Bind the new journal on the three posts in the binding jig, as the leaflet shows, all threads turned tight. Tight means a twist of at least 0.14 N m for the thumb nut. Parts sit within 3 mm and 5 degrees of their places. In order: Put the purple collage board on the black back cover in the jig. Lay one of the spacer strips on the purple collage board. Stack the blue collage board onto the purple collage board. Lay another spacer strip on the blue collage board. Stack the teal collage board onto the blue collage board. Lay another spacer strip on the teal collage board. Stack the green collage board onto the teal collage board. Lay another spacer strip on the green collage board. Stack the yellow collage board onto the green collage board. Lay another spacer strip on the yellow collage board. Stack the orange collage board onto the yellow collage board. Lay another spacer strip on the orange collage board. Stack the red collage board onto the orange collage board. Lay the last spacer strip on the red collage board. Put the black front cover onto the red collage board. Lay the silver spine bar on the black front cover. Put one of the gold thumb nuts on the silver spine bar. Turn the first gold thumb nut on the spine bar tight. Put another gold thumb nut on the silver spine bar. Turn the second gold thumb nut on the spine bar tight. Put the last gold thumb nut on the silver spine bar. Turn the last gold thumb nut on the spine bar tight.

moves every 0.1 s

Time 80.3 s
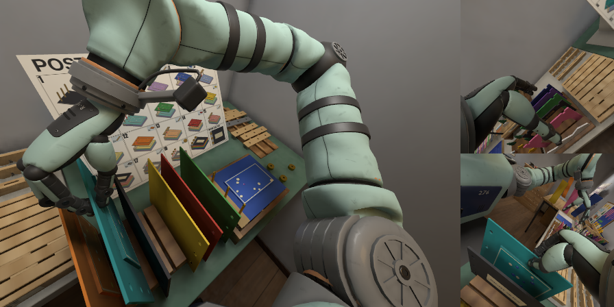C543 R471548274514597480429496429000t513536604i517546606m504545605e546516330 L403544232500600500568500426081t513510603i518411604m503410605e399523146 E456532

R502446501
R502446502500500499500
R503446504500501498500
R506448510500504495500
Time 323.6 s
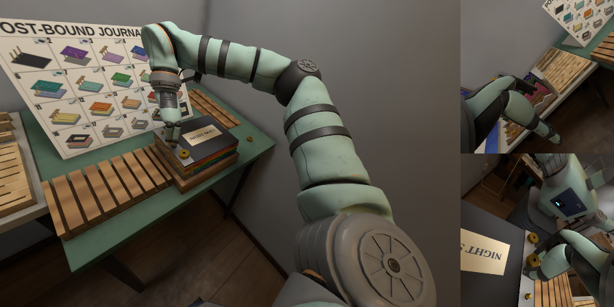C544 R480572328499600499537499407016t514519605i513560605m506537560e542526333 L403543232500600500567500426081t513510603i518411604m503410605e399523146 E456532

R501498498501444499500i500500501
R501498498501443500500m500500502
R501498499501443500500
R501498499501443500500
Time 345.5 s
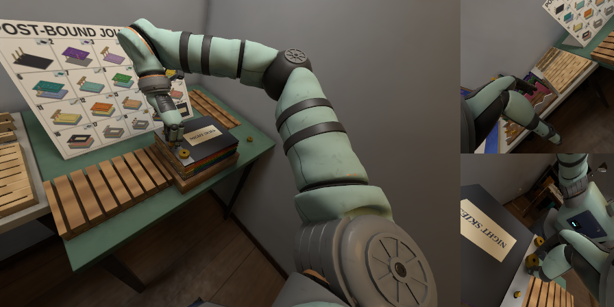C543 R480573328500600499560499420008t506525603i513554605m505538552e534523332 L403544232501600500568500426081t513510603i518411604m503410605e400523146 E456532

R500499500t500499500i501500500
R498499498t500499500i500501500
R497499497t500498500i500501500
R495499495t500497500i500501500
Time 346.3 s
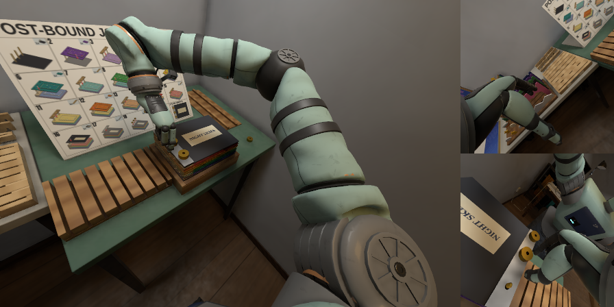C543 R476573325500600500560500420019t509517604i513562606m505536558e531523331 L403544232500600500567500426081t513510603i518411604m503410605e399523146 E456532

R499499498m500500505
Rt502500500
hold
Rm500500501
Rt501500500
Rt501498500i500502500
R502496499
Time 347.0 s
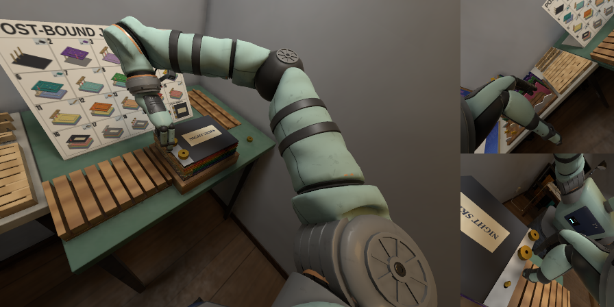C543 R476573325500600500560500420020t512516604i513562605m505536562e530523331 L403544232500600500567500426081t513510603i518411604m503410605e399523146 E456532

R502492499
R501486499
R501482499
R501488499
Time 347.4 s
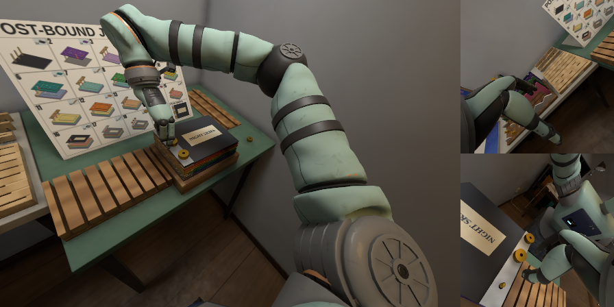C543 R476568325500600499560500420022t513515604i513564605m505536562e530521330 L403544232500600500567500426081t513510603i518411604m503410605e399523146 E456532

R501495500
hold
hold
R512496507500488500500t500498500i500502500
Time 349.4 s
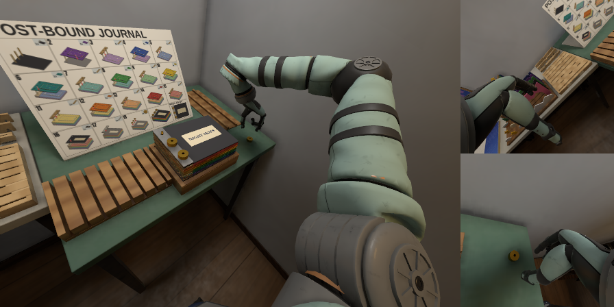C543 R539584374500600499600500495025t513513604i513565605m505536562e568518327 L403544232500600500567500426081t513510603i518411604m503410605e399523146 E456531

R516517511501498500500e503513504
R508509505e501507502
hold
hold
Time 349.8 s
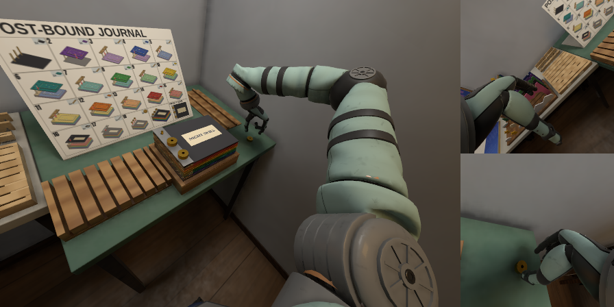C544 R544589377500600499600500496025t513513604i513565605m505536562e570521328 L403543232500600500567500426081t513510603i518411604m503410605e399523146 E456532

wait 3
R500498499
hold
hold
R499508498t500503500i500497500
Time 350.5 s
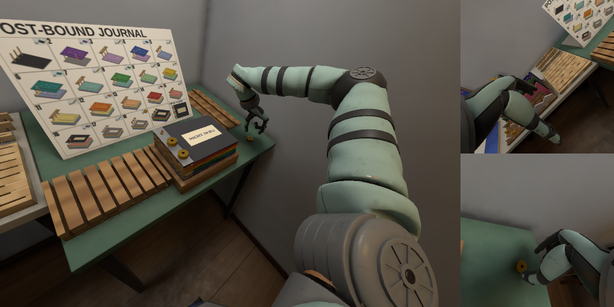C544 R543589377500600499600500497025t513513604i513565605m505536562e570521328 L403543232500600500567500426081t513510603i518411604m503410605e399523146 E456532

R498518497t500504500i500496500
R499519497t500502500i500498500
R500514498t500503500i500497500
R500509499t500500501i499500500
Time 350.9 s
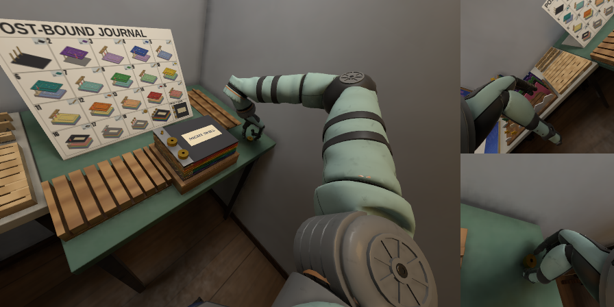C544 R543597376500600499600500497020t513516604i513562605m505536562e569524329 L403543232500600500567500426081t513510603i518411604m503410605e399523146 E456532

R501506499501500500500
R501503499t500499500i500501500
hold
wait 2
Rt500503500i500497500
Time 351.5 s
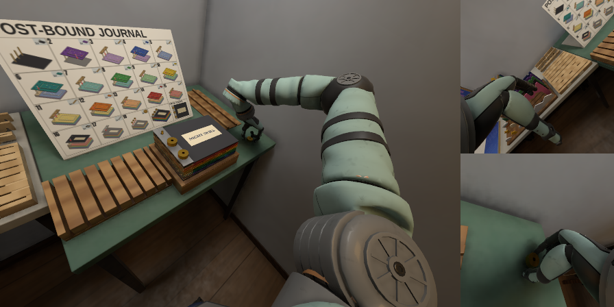C543 R543599376500600500600500496021t513516604i513562605m505536562e568525330 L403544232500600500567500426081t513510603i518411604m503410605e399523146 E456532

Rt500505500i500495500
hold
Rt500505500i500494500
Rt500504500i500494500
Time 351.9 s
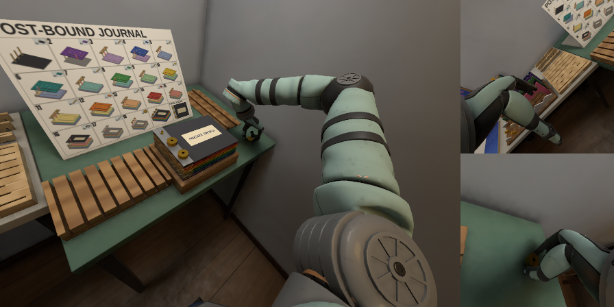C543 R543599376501600500600499496014t513521604i512560606m505536562e568525330 L403544232500600500567500426081t513510603i518411604m503410605e399523146 E456532

Rt499504500i500494500
Rt500504500i501492500
Rt500504500i501492499
Rt500501500i501494499
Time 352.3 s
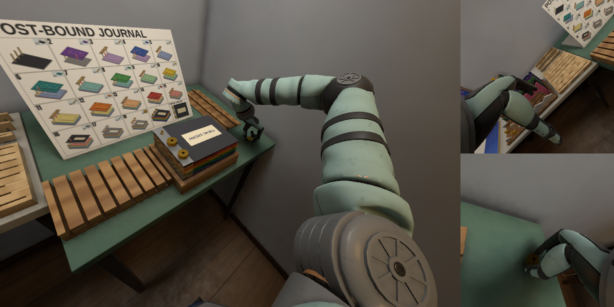C543 R543599377501600500600499496011t513523605i512557606m506536562e568525330 L403544232500600500567500426081t513510603i518411604m503410605e399523146 E456532

Rt500506498i501490497m500500499
Rt501512496i502485495m500500497
Rt501514496i502484495
Rt501514496m500500497
Rt501514496m500500497
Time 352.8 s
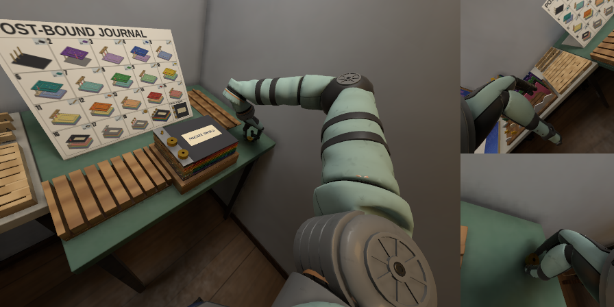C543 R543599376501600500600499496010t513523604i512555606m506536559e568525330 L403544232500600500567500426081t513510603i518411604m503410605e399523146 E456532

hold
Rm500500497
hold
R500497499
R500483498500497500500m500500498
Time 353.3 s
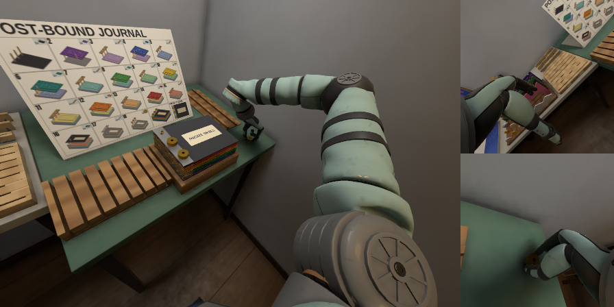C544 R543598376501600500600499497010t513524604i512555605m506537555e568525330 L403544232500600500567500426081t513510603i518411604m503410605e399523146 E456532

R498467497500493500500
R489458491500483501500
R478457484500472500500m500501499
R469462479500467500500
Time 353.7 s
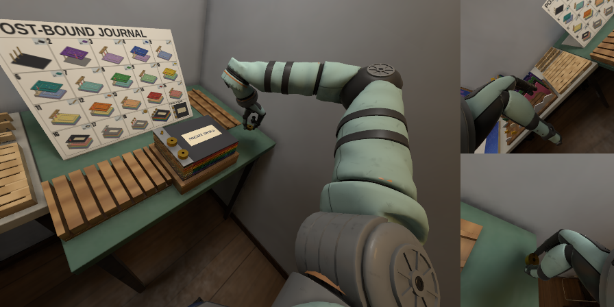C543 R535581372500600501596500529010t513524604i512555605m506537554e573519326 L403543232500600500567500426081t513510603i518411604m503410605e399523146 E456532

R462469477499464500500
R459476476499463499500
R457481475500463500500
R455484475500461501500
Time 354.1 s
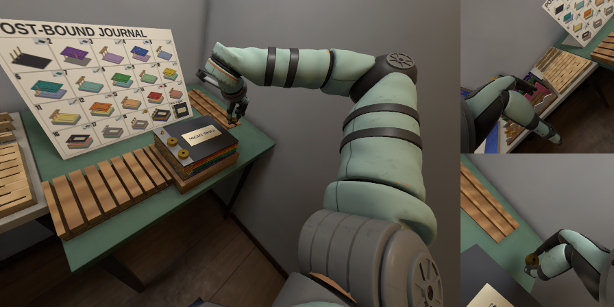C544 R517571361500600501565499576010t513524604i512555605m506538553e573514324 L403544232500600500567500426081t513510603i518411604m503410605e399523146 E456532

R455486474499460500500
R454489474499458500500
R453491475499456501500
R454493475499454501500
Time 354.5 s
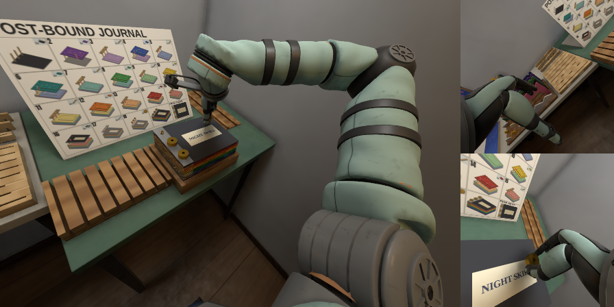C543 R496567351501600501505499600010t513524604i512555605m506538553e570511324 L403544232500600500567500426081t513510603i518411604m503410605e399523146 E456532

R456495476499452501500e495499501
R461497478499452501500
R465498480498452501500
R470499483498452502500
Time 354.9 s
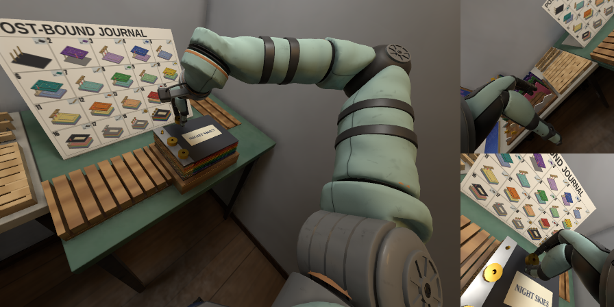C543 R480566341502600500437501578010t513524604i512555605m506538553e568512325 L403543232500600500567500426081t513510603i518411604m503410605e399523146 E456532

R475500487499455502500
R480500490499468502500
R484501492499482502500
R491501495499492501500
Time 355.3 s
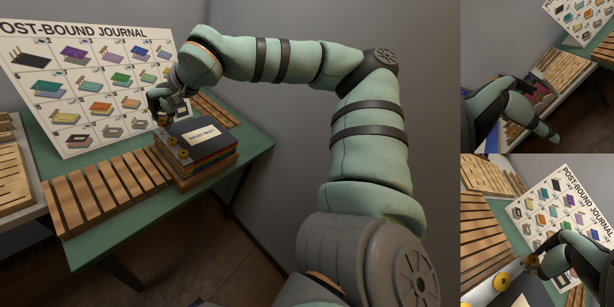C544 R471567337501600501411500546010t513524604i512555605m506538553e566514326 L403543232500600500567500426081t513510603i518411604m503410605e399523146 E456532

hold
hold
R501498499
R501499499
R501502500
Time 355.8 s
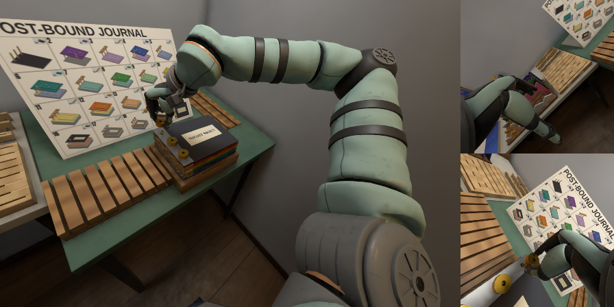C544 R471567337500600500411500545010t513524604i512555605m506538553e566514326 L403543232500600500567500426081t513510603i518411604m503410605e399523146 E456532

R502504500
R502505500
R501504500
hold
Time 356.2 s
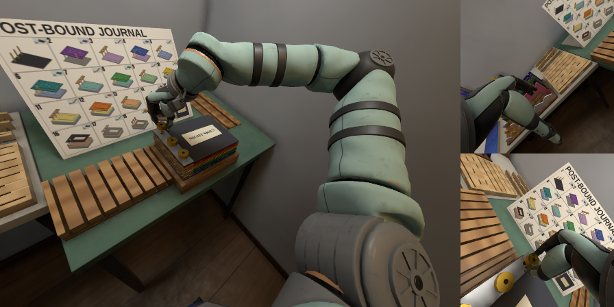C544 R471570337500600500411500545010t513524604i512555605m506538553e566515327 L403543232500600500567500426081t513510603i518411604m503410605e399523146 E456532

R501499499
hold
hold
R500500499
R500502499
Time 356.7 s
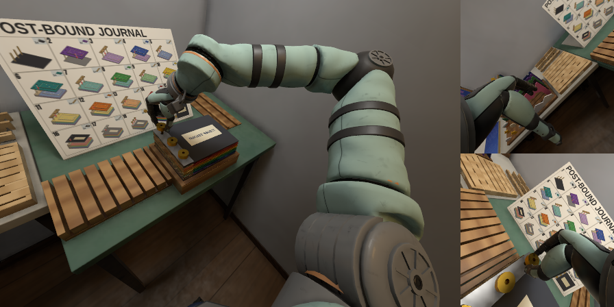C544 R471570337500600500411500545010t513524604i512555605m506538553e566515327 L403543232500600500567500426081t513510603i518411604m503410605e399523146 E456532

R501502500
R501502500
R501502499
R501502499
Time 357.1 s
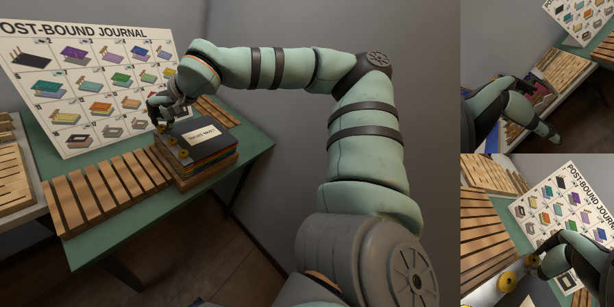C544 R471572337500600500411500545010t513523604i512555605m506538553e566515327 L403543232500600500567500426081t513510603i518411604m503410605e399523146 E456532

hold
hold
R501499499499524500500e487491499
R501499499499548500500
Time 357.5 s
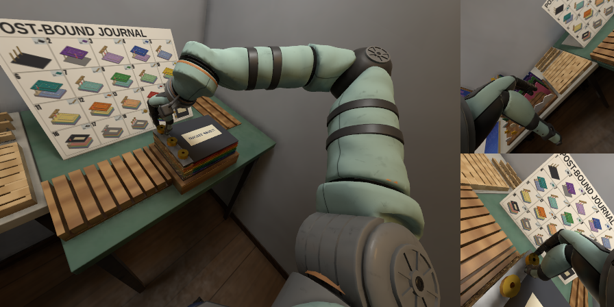C544 R471572337500600499425501566010t512523604i512555605m506538553e564514327 L403543232500600500567500426081t513510603i518411604m503410605e399523146 E456532

R500499498501556500500
R500499498501557500500
R501499499501558500500
R501499499501558499500t504514496i502486496m500500499
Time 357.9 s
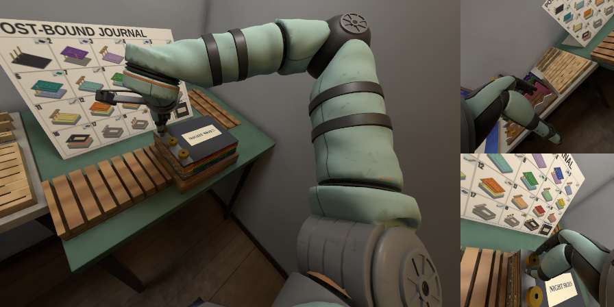C543 R471572337499600499501501600010t512523604i513555605m506538553e546507326 L403543232500600500568500426081t513510603i518411604m503410605e399523146 E456532

R500499499501557499500
R500499499500557499500
R501499499500557499500
R501499499500557499500
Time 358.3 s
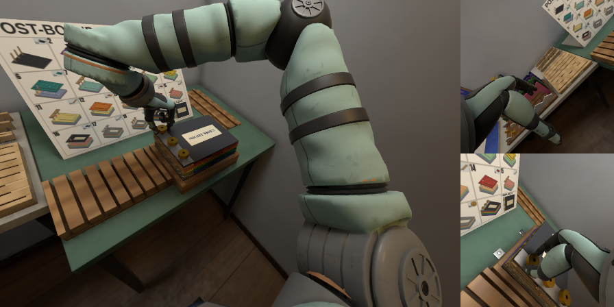C543 R471572337499600499577501564010t512523604i512555606m506537552e527506322 L403543232500600500568500426081t513510603i518411604m503410605e399523146 E456532

R500499499500558499500
R500499499500557499500
R500499499500557500500
R500499499500557500500
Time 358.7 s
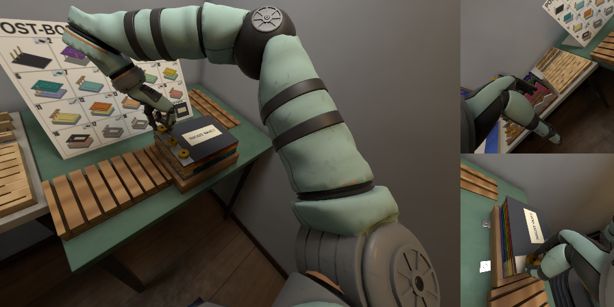C543 R471572337500600500599500483010t513524604i512556606m506537552e517511321 L403543232500600500567500426081t513510603i518411604m503410605e399523146 E456532

R500499499500557500500
R501500499500557500500
R501500499500557500500
R501500500499557500500
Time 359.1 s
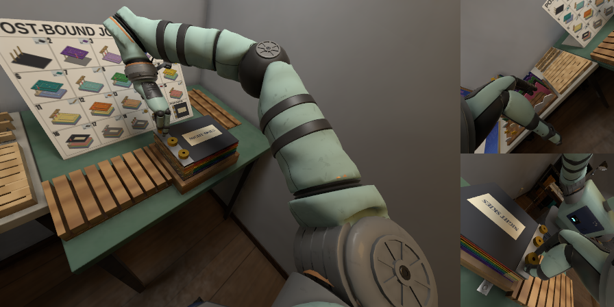C544 R471572337500600501552501414010t515524604i512555606m506537552e522522327 L403543232500600500567500426081t513510603i518411604m503410605e399523146 E456532

R501499500499557501500
R502499500499558501500
R502499500499558501500
R501499500499558501500
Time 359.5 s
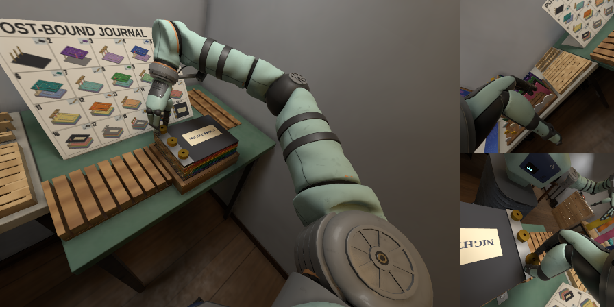C544 R471572337501600501468501405010t514524604i512555606m506537552e540533335 L403543232500600500567500426081t513510603i518411604m503410605e399523145 E456532

R501499500499558501500
R501499500499558501500
R501499499500557501500
R501499499500553501500t500514496
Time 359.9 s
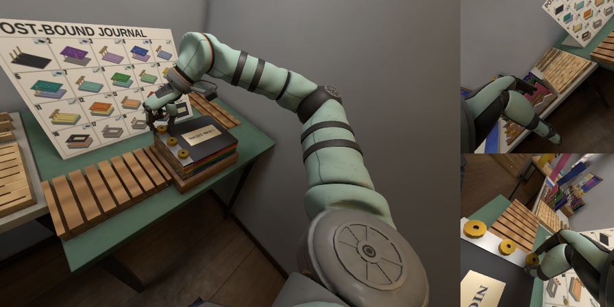C544 R471572337501600501407502462010t514523604i512555606m506537552e560535334 L403543232500600500567500426081t513510603i518411604m503410605e399523146 E456532

R501498499499533502500
R500498499499512502500
R500499499
hold
Rt501511497i502490497
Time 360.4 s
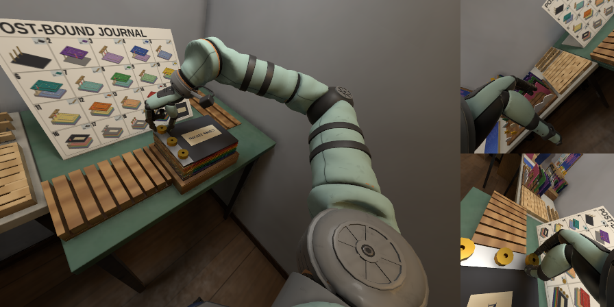C544 R471572337500600499402499481010t513523604i513555606m506537552e566534333 L403543232500600500567500426081t513510603i518411604m503410605e399523146 E456532

Rt500504499i500497499
Rt500499500i500501500
Rt500499500i500501500
R500499499500495500500t500498500i500502500
R500498499500476500500t500498500i500502500
R501497499501455500500t500497500i500503500
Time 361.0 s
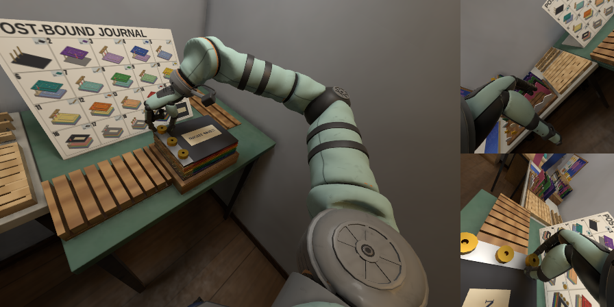C543 R471572337500600500406500466014t512520605i512557606m506537552e563535334 L403543232500600500567500426081t513510603i518411604m503410605e399523146 E456532

R500497499501445500500
R500498499500443500500t500499500i500502500m500499504
R500498498500443500500m500499505
R500498497500443500500m500501506
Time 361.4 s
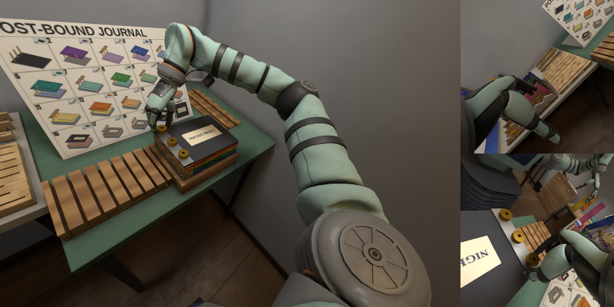C544 R471572337499600500464499407017t512518604i512560606m506536555e545535335 L403543232500600500567500426081t513510603i518411604m503410605e399523145 E456532

R501498497501443499500m500500505
R501498498501443499500m499500505
R500497498501444499500m499500502
R501497498501443500500m500500502
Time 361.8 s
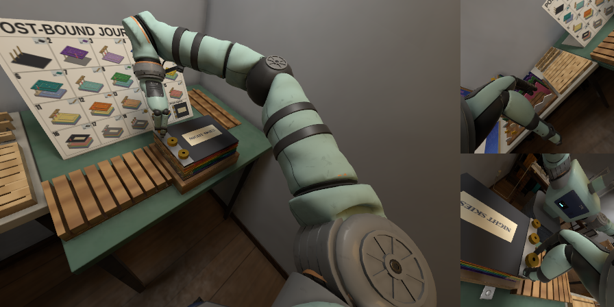C544 R471572337499600499547499412017t512518604i512560606m505537561e525525330 L403543231500600500567500426081t513510603i518411604m503410605e399523146 E456532

R502497499502443500500
R503497500502443499500
R503498500502443499500m500500501
R503498500502443500500
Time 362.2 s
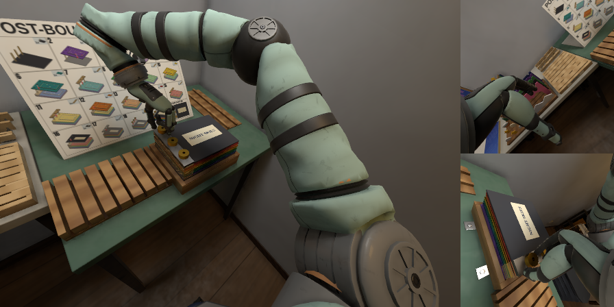C543 R471572337499600499598500478017t512518604i512560606m506537562e517513322 L403543232500600500567500426081t513510603i518411604m503410605e400523146 E456532

R502498500501443500500
R502498500501443500500
R502498500501444500500
R502498500500444500500
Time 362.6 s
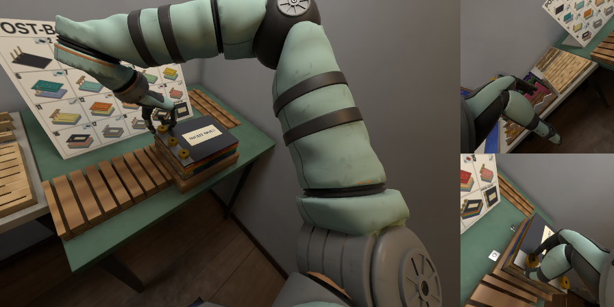C543 R471572337500600500579500561017t512518604i512560606m505536562e524505320 L403543232501600500567500426081t513510603i518411604m503410605e399523146 E456532

R502499501500444501500e535498510
R501499501500444501500
R501498500500444501500
R502498500500445501500
